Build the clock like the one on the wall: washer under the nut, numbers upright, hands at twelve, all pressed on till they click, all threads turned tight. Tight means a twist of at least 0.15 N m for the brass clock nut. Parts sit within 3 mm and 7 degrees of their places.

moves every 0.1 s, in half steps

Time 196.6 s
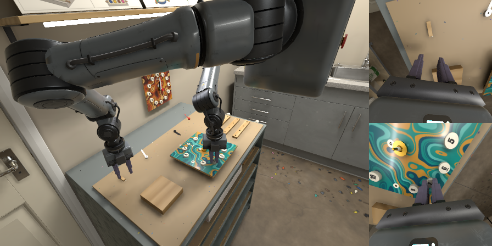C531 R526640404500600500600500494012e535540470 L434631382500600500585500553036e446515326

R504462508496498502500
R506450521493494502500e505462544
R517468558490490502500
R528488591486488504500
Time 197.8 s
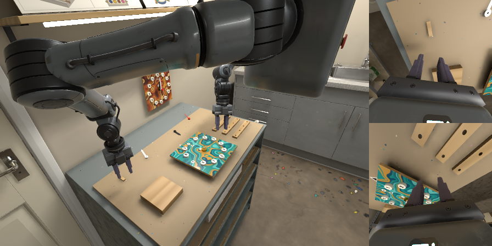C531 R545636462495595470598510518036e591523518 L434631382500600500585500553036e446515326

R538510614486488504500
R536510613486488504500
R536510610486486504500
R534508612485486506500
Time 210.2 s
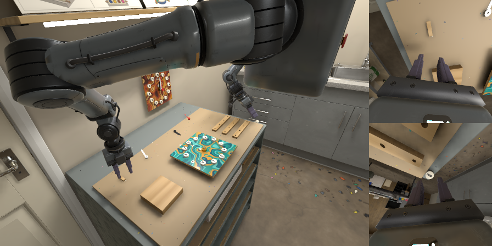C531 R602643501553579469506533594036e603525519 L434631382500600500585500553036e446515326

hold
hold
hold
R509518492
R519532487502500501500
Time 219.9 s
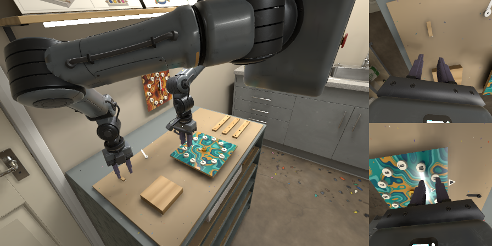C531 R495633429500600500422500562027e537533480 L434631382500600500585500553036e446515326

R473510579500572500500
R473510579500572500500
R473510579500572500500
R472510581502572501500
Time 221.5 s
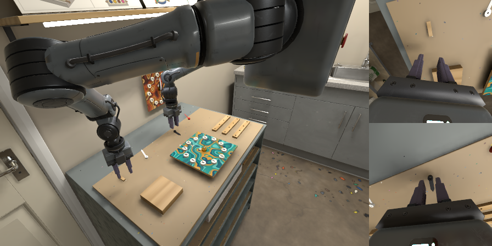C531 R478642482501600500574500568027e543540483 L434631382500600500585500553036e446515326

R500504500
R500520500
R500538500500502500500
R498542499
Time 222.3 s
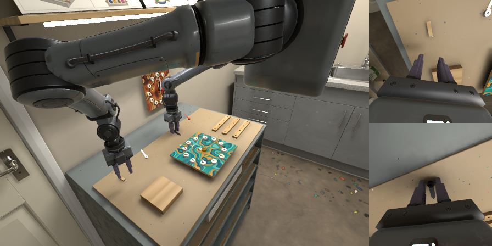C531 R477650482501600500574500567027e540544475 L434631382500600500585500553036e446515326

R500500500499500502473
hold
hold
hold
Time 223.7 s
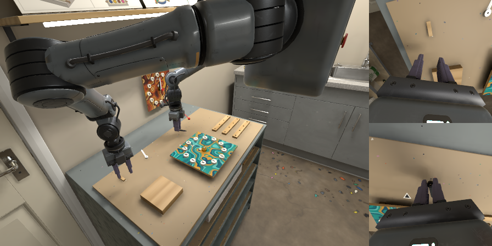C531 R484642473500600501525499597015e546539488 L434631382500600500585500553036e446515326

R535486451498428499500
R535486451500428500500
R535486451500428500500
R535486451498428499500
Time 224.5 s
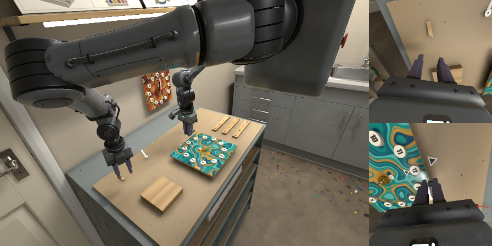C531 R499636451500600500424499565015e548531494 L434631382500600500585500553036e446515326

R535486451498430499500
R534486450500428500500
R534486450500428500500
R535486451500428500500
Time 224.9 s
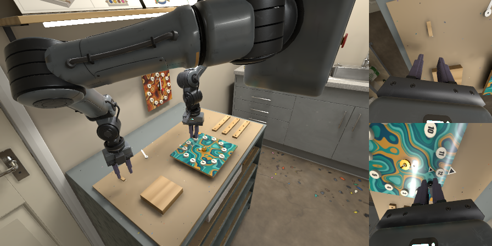C531 R507633440499600500401499516015e545527493 L434631382500600500585500553036e446515326

R535486451501428498500
R535488451501428498500
R532486452500428500500
R533488454498432499500
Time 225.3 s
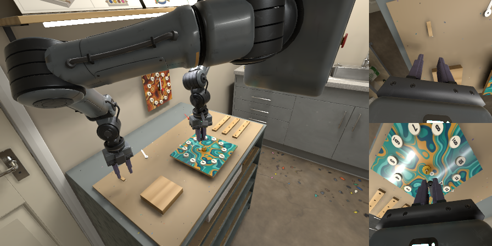C531 R515630429499600500408500462015e540524489 L434631382500600500585500553036e446515326

R522498467498444499500
R513510482500460500500
R505514494500480500500
R501514498
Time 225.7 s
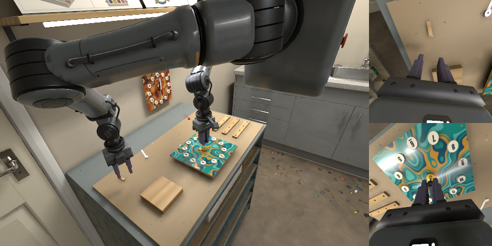C531 R517631426500600500420500440015e537523485 L434631382500600500585500553036e446515326

R500508500
R500502500500500500500
R500500500
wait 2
R500502500
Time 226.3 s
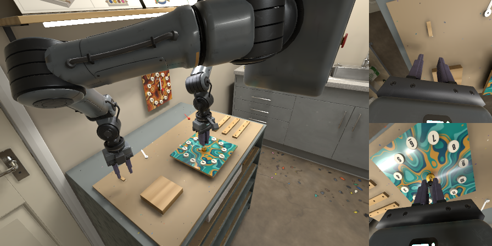C531 R517632426500600500420500440015e537523485 L434631382500600500585500553036e446515326

R500506500
R500512500
R500516500
R500516500
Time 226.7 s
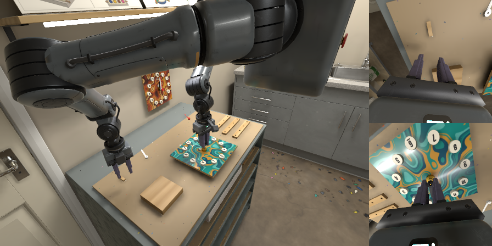C531 R517635426500600500420500440015e537525484 L434631382500600500585500553036e446515326

R500514500500498500500
R500512500500492500500
R500508500500484500500
R500506500500478500500
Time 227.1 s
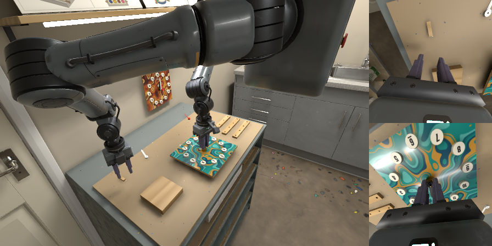C531 R517637426500600500426500433015e537526484 L434631382500600500585500553036e446515326

R500504500500474500500
R500504500500472500500
R500502500500476500500
R500502500500486500500
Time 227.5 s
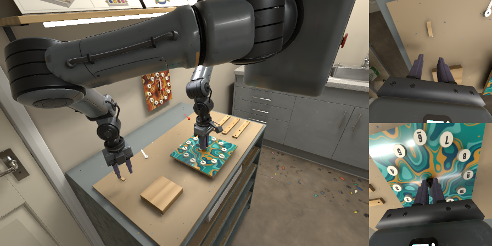C531 R517638426500600500439500421015e536525482 L434631382500600500585500553036e446515326

hold
R500500500
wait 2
R500502500
R500504500
hold
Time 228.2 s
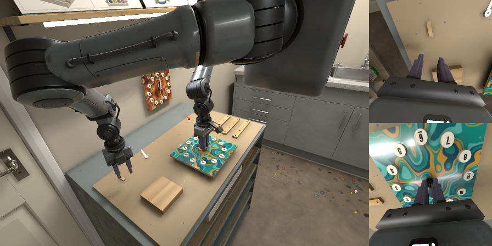C531 R517638426500600500440500420015e536525482 L434631382500600500585500553036e446515326

R500502500
hold
R500502500500500500510
R500502500500500500507
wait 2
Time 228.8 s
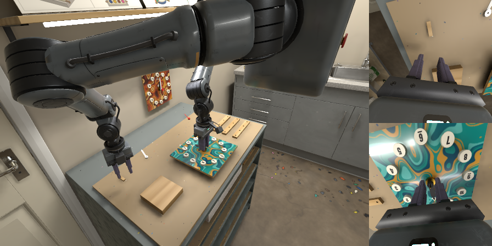C531 R517639426500600500440500420025e536525482 L434631382500600500585500553036e446515326

R500498500
R500488500
R500480500
R499486502
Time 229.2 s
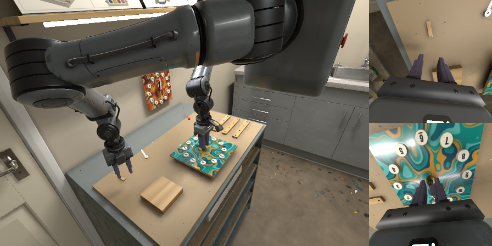C531 R517636426500600500440500420022e536523483 L434631382500600500585500553036e446515326

hold
hold
R501500498500500500488
hold
hold
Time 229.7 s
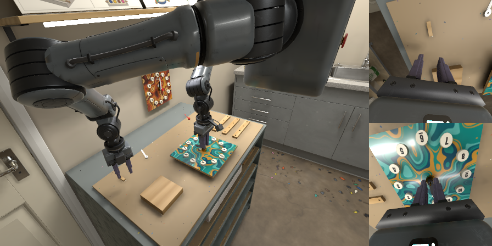C531 R517636426500600500440500420011e536523483 L434631382500600500585500553036e446515326

hold
hold
hold
R500512500
R500522500
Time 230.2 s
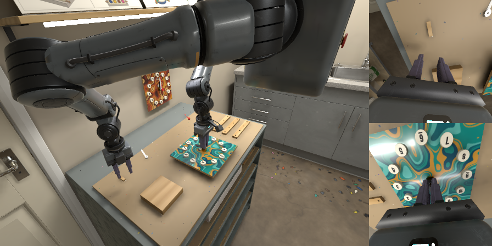C531 R517637426500600500440500420010e536524483 L434631382500600500585500553036e446515326

R500526500
R500530500
R500532500
hold
hold
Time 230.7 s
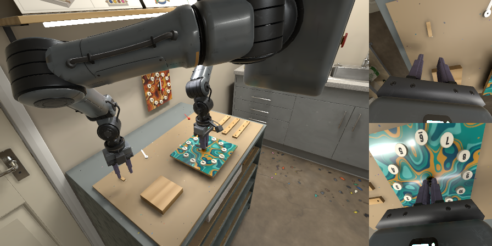C531 R517637426500600500440500420010e535524482 L434631382500600500585500553036e446515326

hold
R500502500 L505502519500500500491
R500472503499502502526 L513508544
R501450508499516502500 L518512575
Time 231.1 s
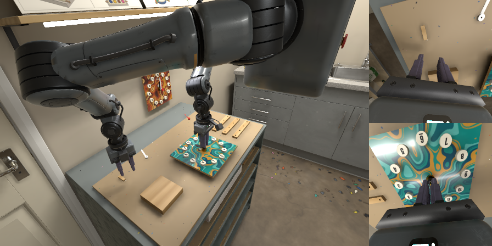C531 R517633426500600500438500421010e536522483 L436633388500600500585500553036e446516330

R502446520500532500500 L520516598
R510464545500550500500 L525520607
R515480567500566500500 L526522610
R518494582500574500500 L525522607
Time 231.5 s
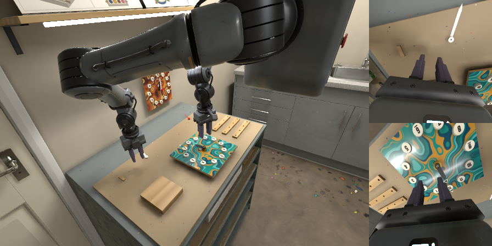C531 R519626437500600500411500454036e542518493 L441637412500600500585500553027e448522351

R518502585500574500500 L523520600
R519506586500574500500 L518522575500498500500
R517506587500574500500 L510522545
R515506585500574500500 L504514517
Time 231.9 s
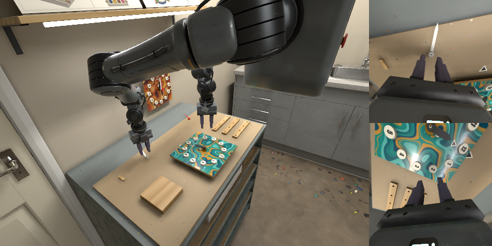C531 R523627456500600500400500509036e558519506 L445642426501600500584500554027e454528367

R518506585500574500500e566496539
R518506585500574500500
R518504588500572500500
R517504587500572500500
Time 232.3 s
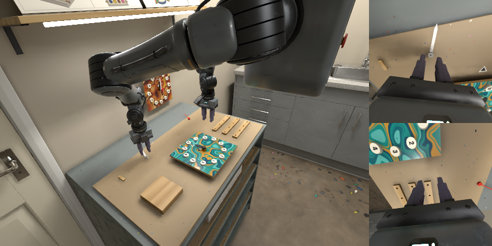C531 R527628476500600500421500561036e573518514 L445642426500600500584500554027e454528368

R518506585500574500500
R518506585500574500500
R518506588500574500500
R517504587500574500500
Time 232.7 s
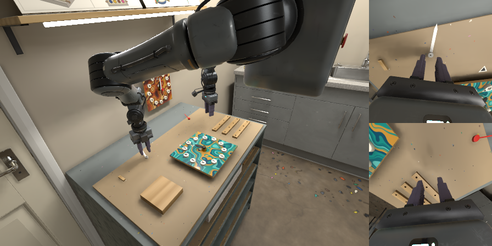C531 R531630495500600499467501594036e586519518 L445642426500600500584500554027e454528367

R517506587501572498500
R517506587503572500500
R516504584502570501500e527498505
R515504567500558500500
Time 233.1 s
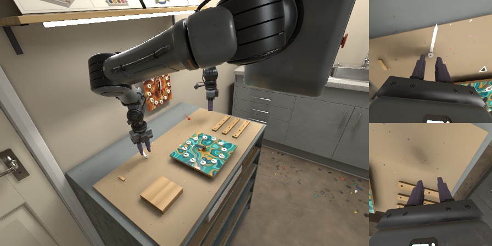C531 R535631513500600500520500598036e595519520 L445642426500600500584500553027e454528367

R510502547500542500500
R505502525500522500500
hold
hold
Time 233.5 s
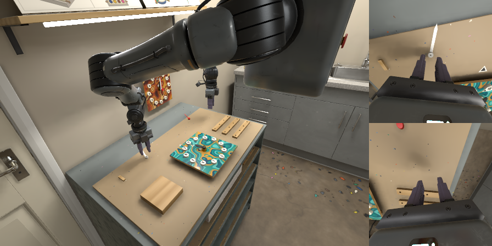C531 R536631518500600500534500594036e596519520 L445642426500600500584500554027e454528367

hold
L499522502
L499542502
L502544501
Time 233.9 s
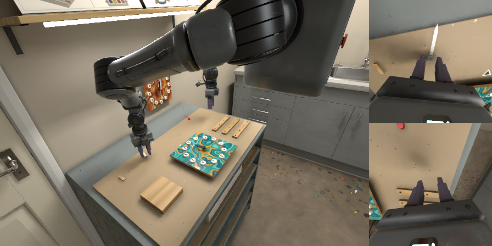C531 R536631518500600500533500594036e596519520 L445647426501600500584500553027e455531369

L499532502
L500518500
L500506500
hold
L500500500500500500473
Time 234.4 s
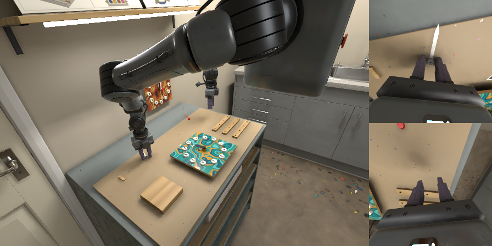C531 R536631518500600500533500594036e596519520 L444651426500600500585500553027e457534371

L500500500
hold
hold
hold
hold
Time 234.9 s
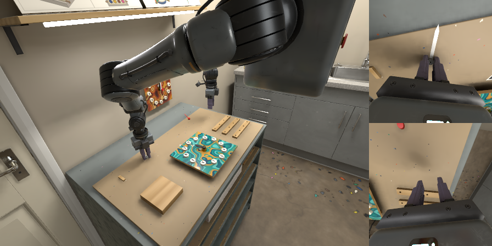C531 R536631518500600500533500594036e596519520 L444651426500600500584500553015e457534371

hold
hold
L510478500
L526456500e480466483
L558454499500498500500e480468481
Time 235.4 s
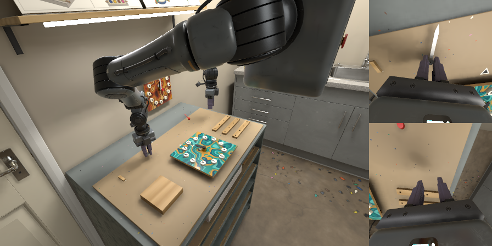C531 R536631518500600500533500594036e596519520 L448645426500600500584500554015e455530369

L598464498500496500500e489484485
R503500500 L619472498500496500500e497496495
L621474499500496500500e502500507
L621474499498496499500
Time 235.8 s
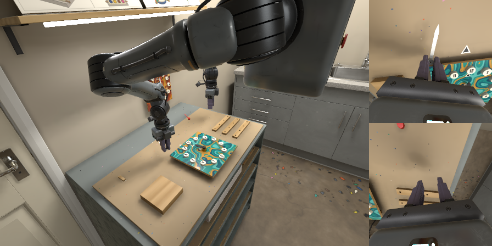C531 R536631518500600500533500594036e596519520 L474638426500600500583500556015e454528367

L619474500498496499500
L619476500
L621476499500496500500
L619476500500496500500
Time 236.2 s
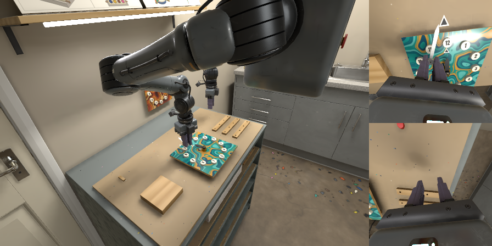C531 R536631518500600500533500594036e596519520 L500632426500600500581500559015e457531374

L612478500498496499500
L587490499
L555504499500498500500
L526510500
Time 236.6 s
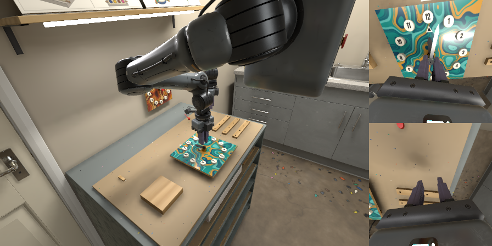C531 R536631518500600500533500594036e596519520 L517631426500600500580500560015e464535383

L507512501
L500508500
hold
hold
hold
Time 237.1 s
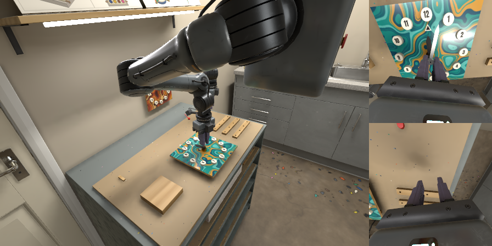C531 R536631518500600500533500594036e597519520 L517632426500600500580500560015e465536383

L497504500
L497506500500498500500
L499508502500492500500
L500508500500484500500
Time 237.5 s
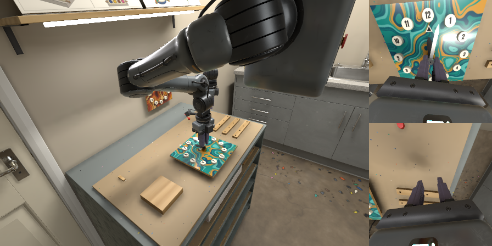C531 R536631518500600500533500594036e597519520 L517634426500600500577500564015e465536383

L500506500500478500500
L501508498500472500500
L501510498500472500500
L500510500501474498500
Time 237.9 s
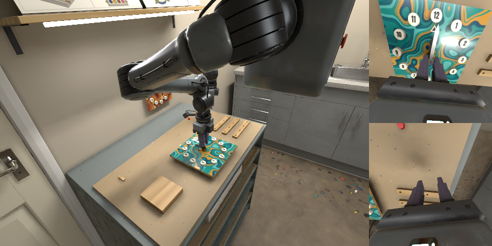C531 R536631518500600500533500594036e596519520 L517634426500600500563500577015e465538382

L500512500501484498500
hold
hold
L502506501502498501500
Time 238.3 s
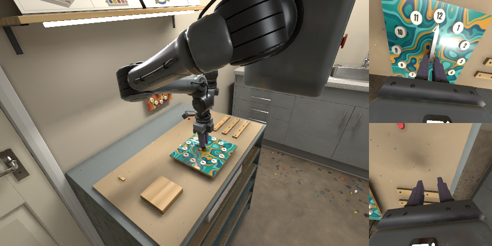C531 R536631518500600500533500594036e596519520 L517634426501600500560500580015e465539381

L502502501502494501500e501494506
L503502500500484500500e501488511
L503504500500478500500e501486511
L501502498500488500500
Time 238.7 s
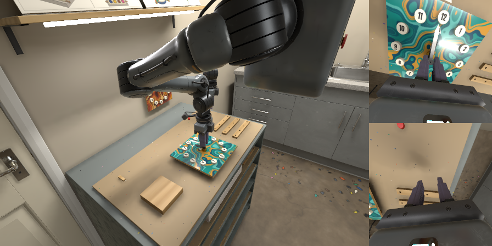C531 R536631518500600500533500594036e597519520 L517634426500600500550500587015e465537382

L503502500500504500500
L500504500500514500500
L499502502500516500500
L497504500500510500500
